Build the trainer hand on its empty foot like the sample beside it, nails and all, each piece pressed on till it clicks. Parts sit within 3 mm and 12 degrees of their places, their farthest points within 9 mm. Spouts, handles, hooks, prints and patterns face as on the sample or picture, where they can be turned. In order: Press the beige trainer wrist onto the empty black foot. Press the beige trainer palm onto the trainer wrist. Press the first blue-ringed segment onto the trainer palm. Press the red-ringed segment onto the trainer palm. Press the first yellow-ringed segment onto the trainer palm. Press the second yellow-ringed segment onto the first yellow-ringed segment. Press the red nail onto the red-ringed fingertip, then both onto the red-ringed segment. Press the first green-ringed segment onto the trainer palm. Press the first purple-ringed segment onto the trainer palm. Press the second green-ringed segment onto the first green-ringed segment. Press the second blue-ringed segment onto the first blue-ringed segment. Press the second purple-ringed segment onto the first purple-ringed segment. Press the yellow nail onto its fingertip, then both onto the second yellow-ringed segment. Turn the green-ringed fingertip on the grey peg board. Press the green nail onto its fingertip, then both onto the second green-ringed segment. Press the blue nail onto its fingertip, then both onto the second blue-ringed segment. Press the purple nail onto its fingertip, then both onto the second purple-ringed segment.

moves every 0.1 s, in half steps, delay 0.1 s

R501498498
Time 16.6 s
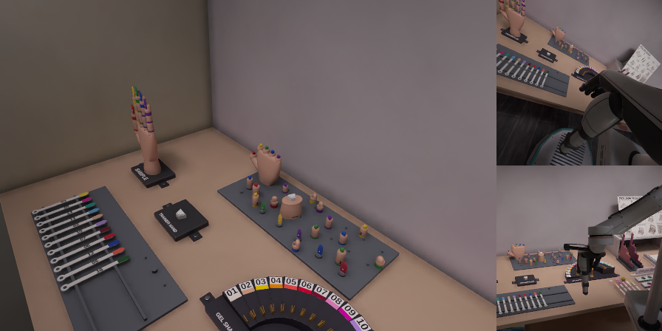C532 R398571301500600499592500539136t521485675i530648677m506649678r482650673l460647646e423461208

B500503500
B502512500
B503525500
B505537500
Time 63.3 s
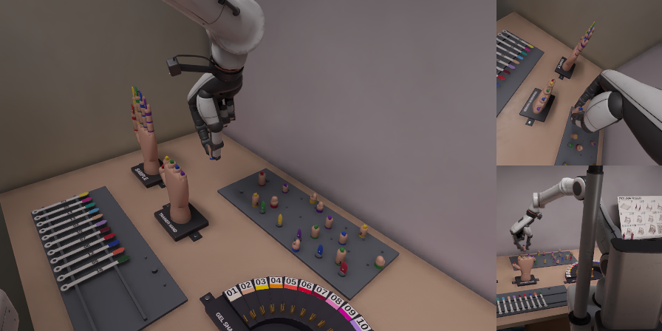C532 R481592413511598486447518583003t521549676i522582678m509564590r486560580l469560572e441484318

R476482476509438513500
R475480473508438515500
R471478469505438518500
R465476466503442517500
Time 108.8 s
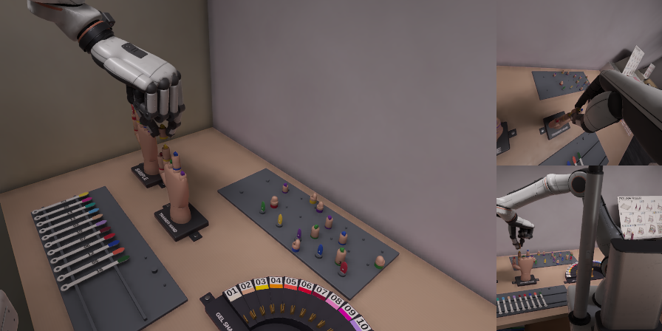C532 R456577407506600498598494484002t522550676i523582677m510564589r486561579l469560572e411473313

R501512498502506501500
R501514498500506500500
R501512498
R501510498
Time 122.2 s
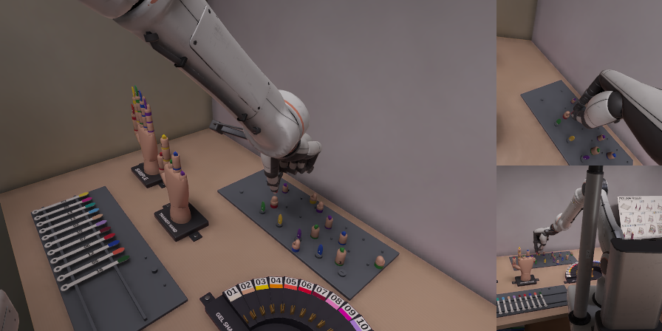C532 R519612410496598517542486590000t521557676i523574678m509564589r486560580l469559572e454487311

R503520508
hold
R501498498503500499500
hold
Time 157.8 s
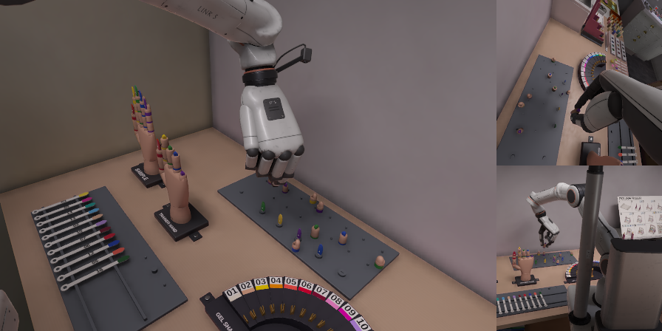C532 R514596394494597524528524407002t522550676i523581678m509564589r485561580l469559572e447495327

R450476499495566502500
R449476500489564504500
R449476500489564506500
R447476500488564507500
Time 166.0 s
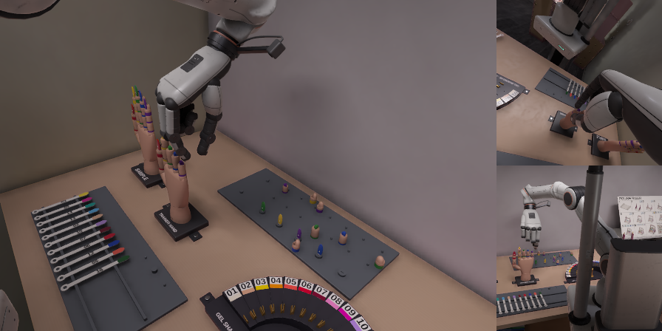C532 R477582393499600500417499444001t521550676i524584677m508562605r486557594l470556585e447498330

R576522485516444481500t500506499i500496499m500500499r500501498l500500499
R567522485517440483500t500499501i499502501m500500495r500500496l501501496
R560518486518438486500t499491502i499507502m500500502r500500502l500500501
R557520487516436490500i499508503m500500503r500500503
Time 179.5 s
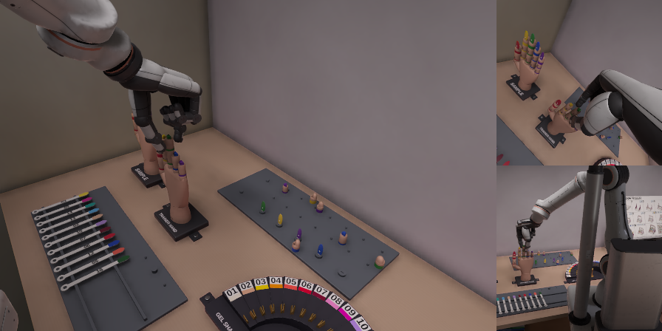C532 R460581402504600504557495582013t521542676i522591679m509562599r486557590l469556580e414463287

Rm499500503r500500503l501500502
Rm500500503r500500503l501500502
Rm500500503r500500502l500500503
R499488497i500497499m500500504l501499503
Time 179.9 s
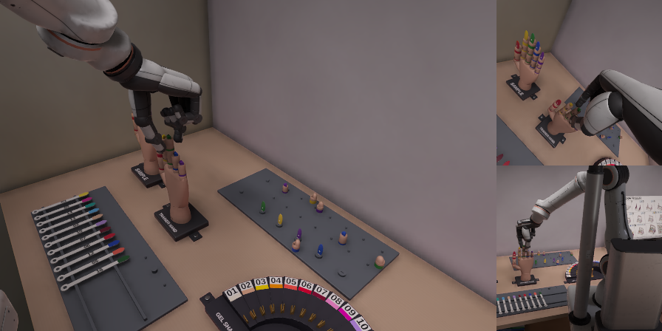C532 R460581402504600504557495582013t521542676i522591679m509562602r486557593l469556582e414463287

R499470497t500506499i501491498m500500501r500500499l501499501
R501456498t500501501i500497500m500500502r500501500l501500501
R504452497t500503501i500497501m500500501r500500501
R517466492t500502501i500500501r500500501
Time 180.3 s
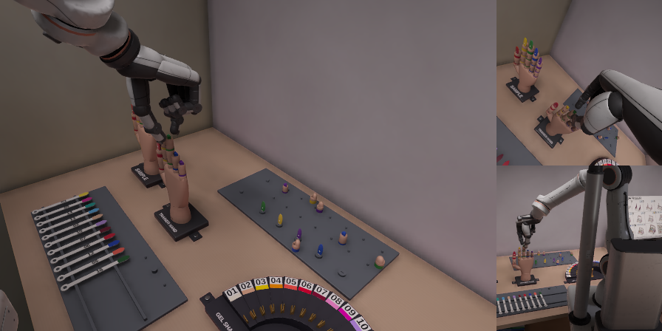C532 R461574402504600504557495582008t521545676i522586678m509562605r486557593l470556584e413462285

R538486489500502500500t501507498i501493498m500500499r500500499
R562504485500504500500t500503500i500499500m499500500r500500499
R582516481500506500500
R597526477500512500500m500500501
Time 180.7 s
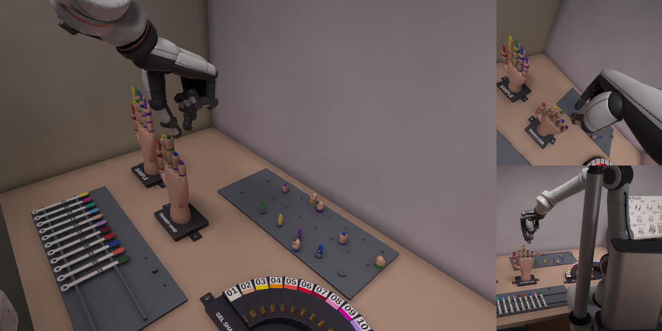C532 R471572400504600503559495581002t522549676i523583678m509562605r486557593l470556585e414462284

R603532473501516498500
R606534472501520498500
R608536473501524498500
R605540474501528498500
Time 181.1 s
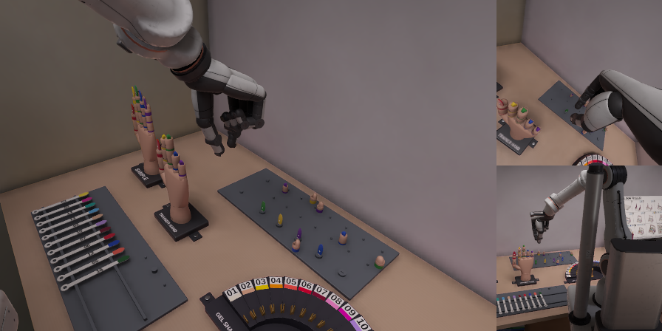C532 R493580395503600503569496573003t522548677i522584679m509562606r486557594l470556585e421464290

R605540474501532498500
R605540474502534496500
R605542474500534496500
R604544476500532496500
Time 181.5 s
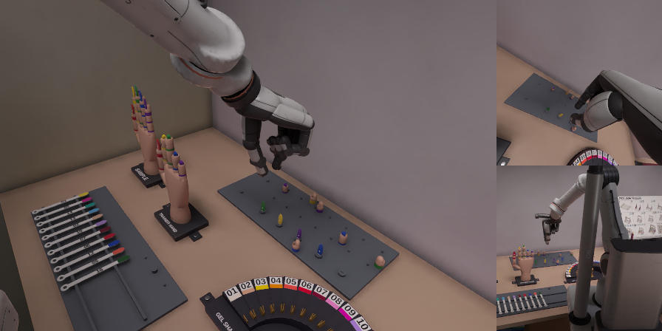C532 R516590390503600502584496555003t522548677i522584679m509562606r486557593l470556585e432469298

R603546478502530496500
R600548476502526496500
R598552475500520496500
R592554477500516496500
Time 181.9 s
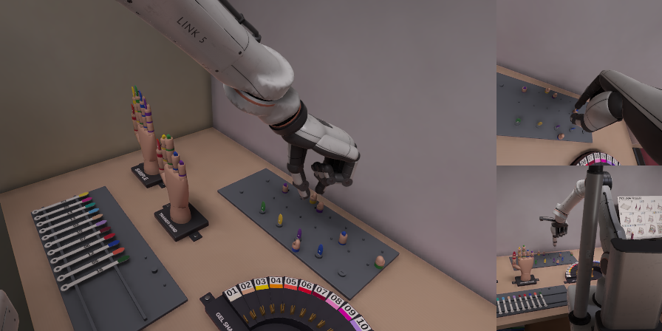C532 R539601385504600502593496536003t522548677i522584679m509562606r486557593l470556585e445478306

R580556480500510496500
R560552486502506496500
R537544491502506496500
R519526498
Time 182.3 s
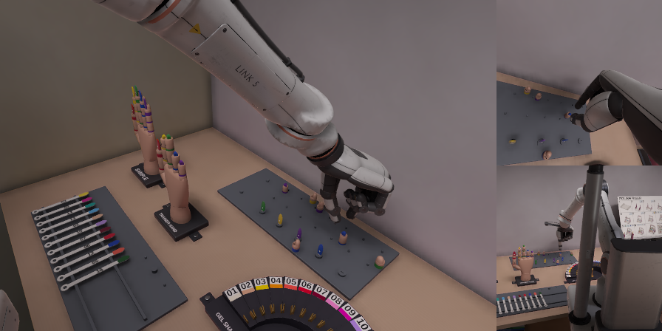C532 R554614381504600501595496530003t522548677i522584679m509562606r486557593l470556585e457489311

R507510499
hold
hold
hold
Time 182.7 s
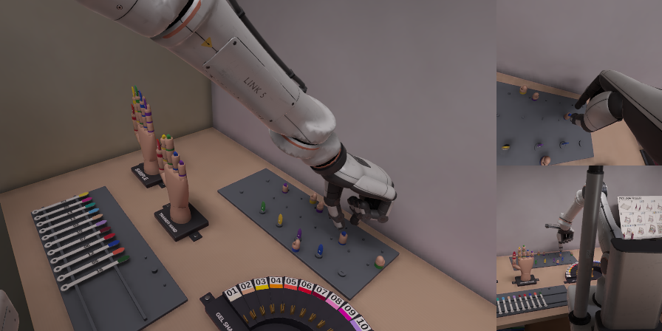C532 R556617381505600501596495529003t522548677i522584679m509562606r486557593l470556585e459492312

hold
hold
hold
R498504499
R498512499t500499500i500501500
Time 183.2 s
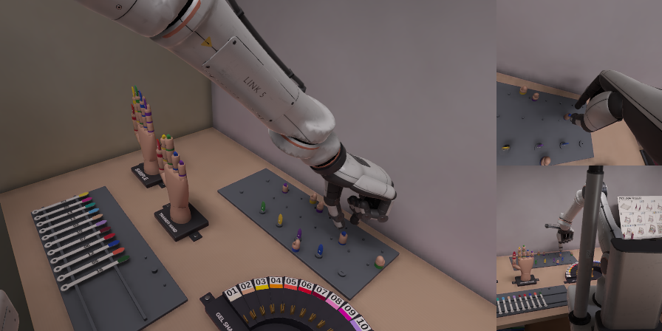C532 R556617381505600501596494529003t522548677i522584679m509562606r486557593l470556585e459492312

R498520499t500496500i500504500
R501522498
R499526497i499503500
R499526497
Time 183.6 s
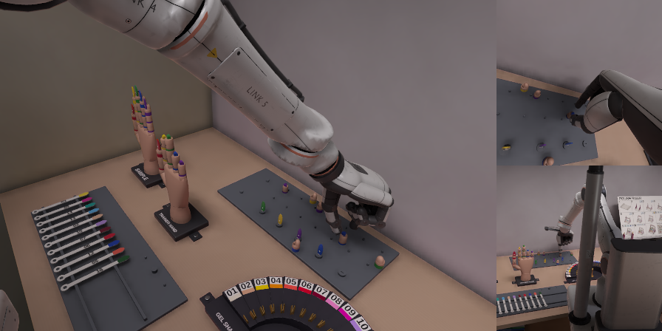C532 R556622382505600501596495529008t521545677i522587678m509562606r486557593l470556585e460494314

R499524497
R499522497
R499518497
R498512499t500505500i501496500
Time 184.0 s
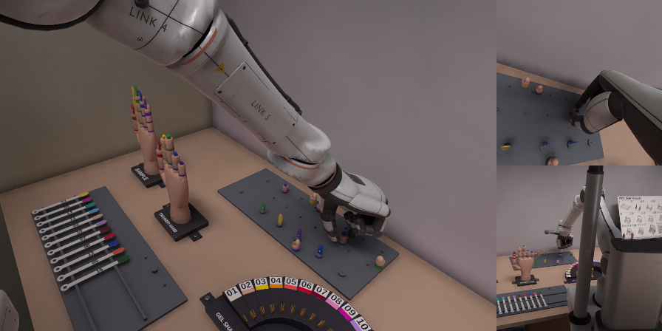C532 R556627382505600501596495529009t521544677i522588678m509562606r486557593l470556585e462497315

R498506499t500507500i501494500
R499502497i501494500
Rt500502499i500498499
R499500497t501506498i501493498m500500498r500500499l500500499
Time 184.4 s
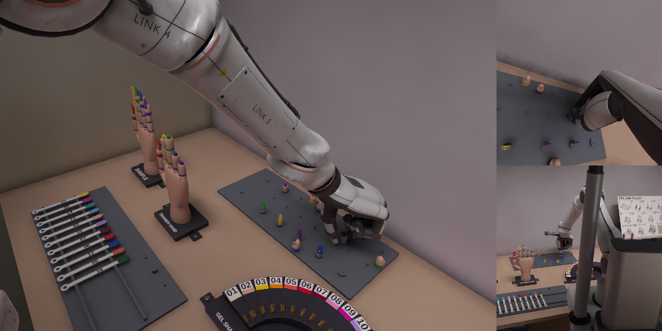C532 R556629382505600501596494529003t521549677i523584679m509562606r486557593l470556585e463498316

Rt501512496i502488496m500499495r500500496l500500496
Rt501516495i502485495l501500496
Rm500500495r500500496l501501496
Ri502485495m500500495r500500496l501501496
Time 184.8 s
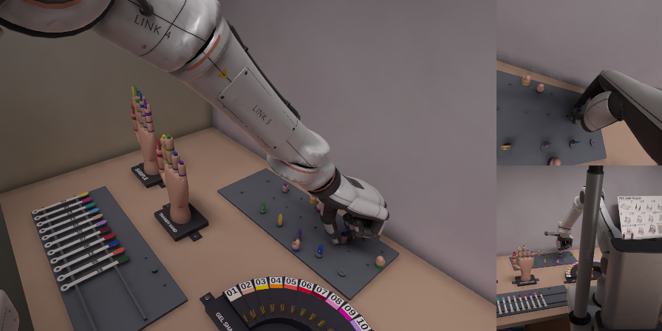C532 R556629382505600501596494529001t521550676i523582678m509561602r486557590l470556581e463498316

Rr500500496
Rm500500496r500501496l500501497
Rt502516495m500500496r500501496l500501497
hold
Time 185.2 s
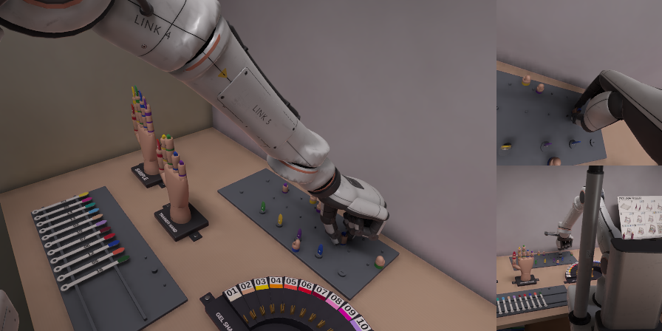C532 R556629382505600501596494529001t521550676i522582678m509562596r486557585l470557577e463498316

Rm500500496r499501496l500501497
Rm500500496l500501497
R499484497
R499466497m500501497r500502499
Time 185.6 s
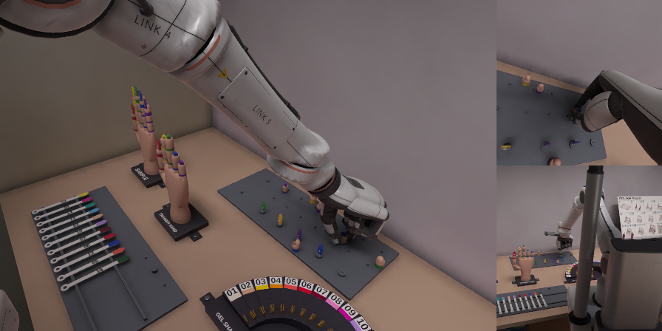C532 R556629382505600501596494529001t521550676i522582678m509562592r486558581l469559573e463498316

R490444493499508502500
R475430488497518505500
R452422484498528510500m500501499r499502499
R432422481498540514500
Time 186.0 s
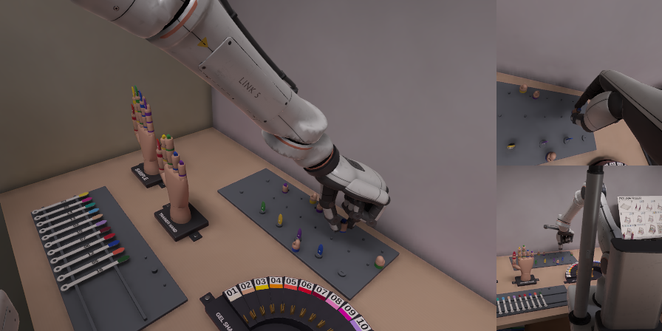C532 R552616380503600501598497519001t521550676i522582678m509563589r486560580l469559573e458492313

R425430480499552517500
R425440485500558520500
R433452488501562521500
R441460490501562521500
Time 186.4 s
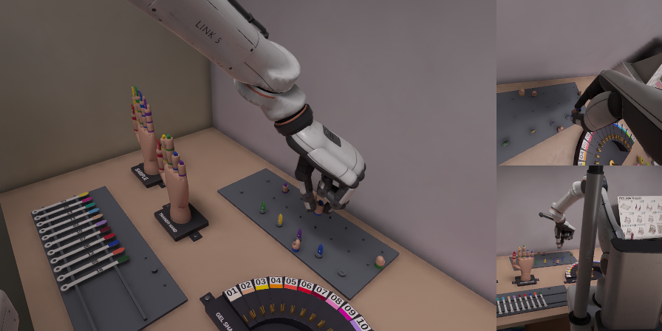C532 R536602377492600503598508480002t521550676i522582678m509564589r485561580l469559572e448483311

R446466492504562520500
R447468495506562516500
R449470496505564513500
R451472497504564511500
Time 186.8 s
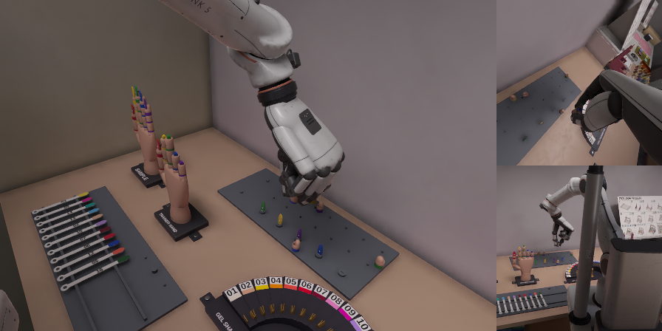C532 R524595376485598514576520438002t521550676i522582678m509564589r485561580l469559572e444481312

R451476497503562508500
R450476499502564505500
R451476501501564503500
R452476504499564502500
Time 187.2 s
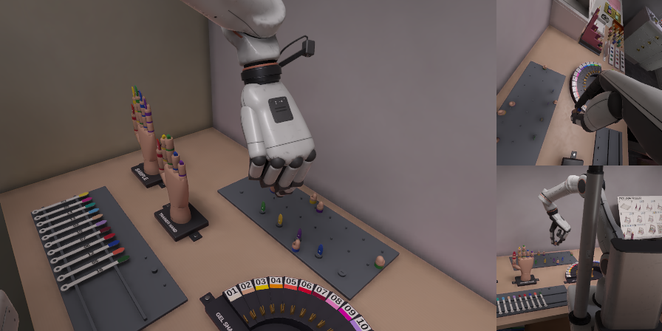C532 R514589377491597523537525411002t521550676i522582678m509564589r485561580l469559572e443481313

R451478506496564503500
R450478508494564504500
R447476510492564503500
R446476512489564504500
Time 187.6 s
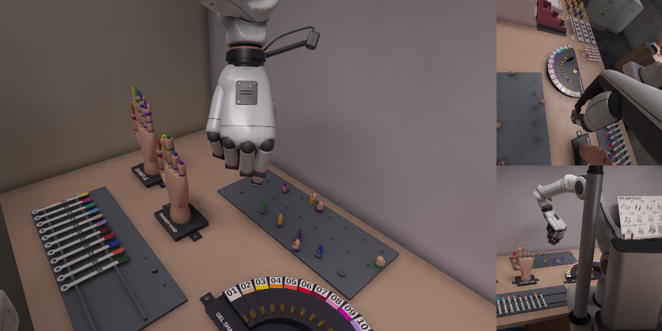C532 R504584378502598522491522403002t521550676i522582678m509564589r485561580l469559572e442483316

R446476517489564506500
R445476518488564507500
R441474523486562511500
R434474527487562514500
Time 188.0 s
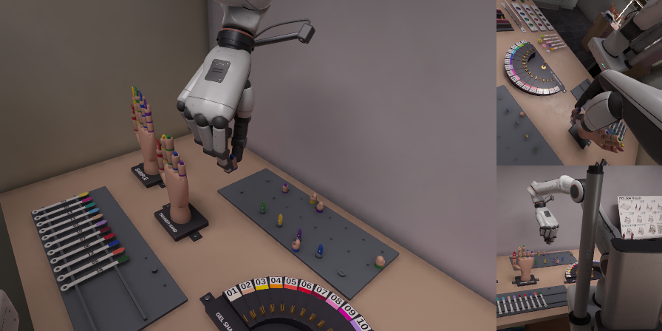C532 R492579382507599510446512417002t521550676i522582678m509564589r485561580l469559572e444488322

R426472536489560515500
R415468544491558515500
R415472549491548514500t503515495
R425478547495534511500
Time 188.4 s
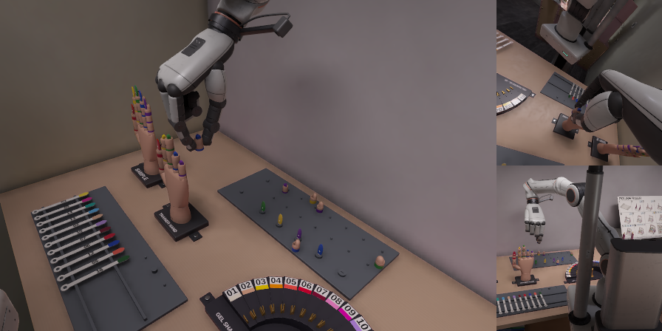C532 R475572390500600499415499448002t521550676i522582678m509564589r485561580l469559572e445493326

R441490541498522508500
R460502530501514507500
R480520515502508505500
R492532503
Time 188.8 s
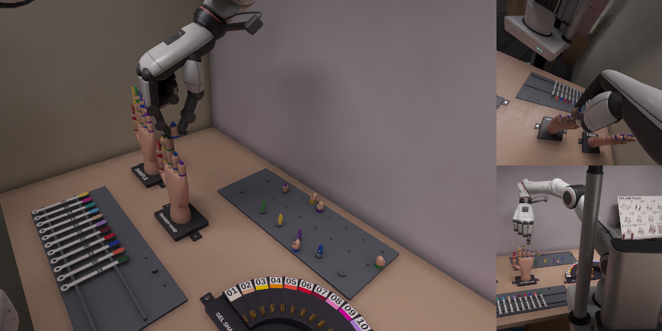C532 R464572398494600497408493461002t522550676i522582678m509564589r485561580l469559572e444496330

R496526498
R499510497
hold
hold
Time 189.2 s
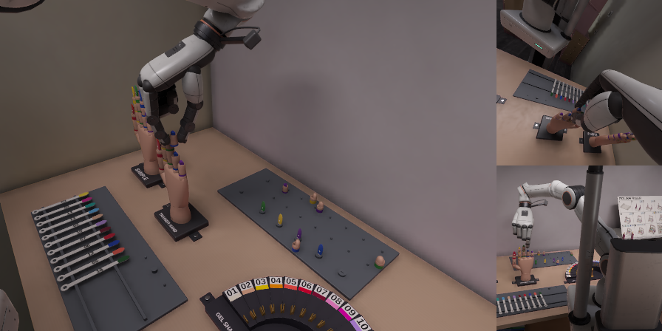C532 R464576399494600497408493462002t522550676i522582678m509564589r485561580l469559572e444497330

hold
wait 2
R499502497
R499508497
R500512496
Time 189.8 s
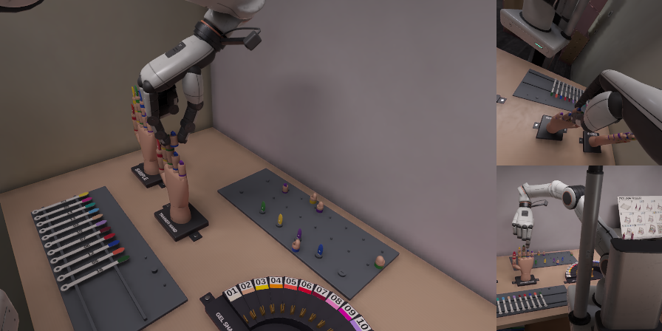C532 R464577399493600497408493462002t522550676i522582678m509564589r485561580l469559572e444497330

R500512496503502499500
R500508496
R499506497
R499506497
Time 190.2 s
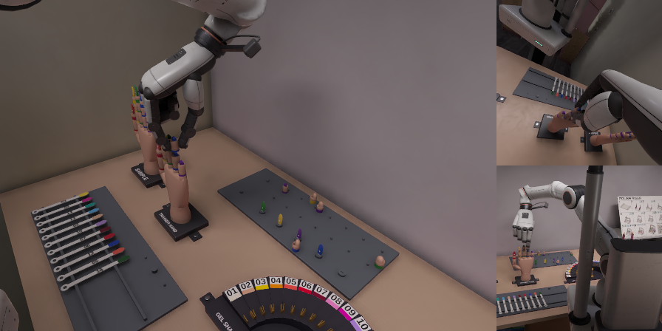C532 R464580398494600498408494462002t522550676i522582678m509564589r485561580l469559572e444496330

R497506496
R497506496
R499506497
hold
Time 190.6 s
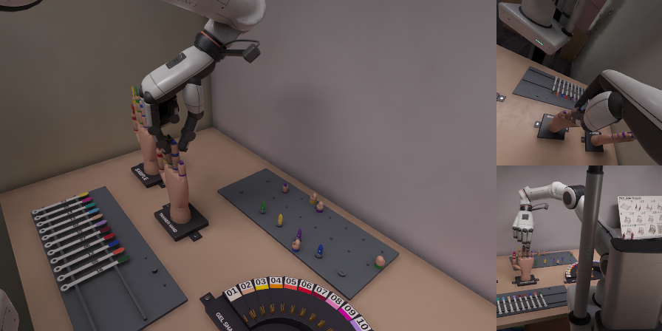C532 R464582398494600498408494462002t522550676i522582678m509564589r485561580l469559572e444496330

hold
hold
R499502497t503526491i504474490m500500502r500500501l500500501
R499506497t505540483i508461481
R499510497t506545480i509457478m500500501
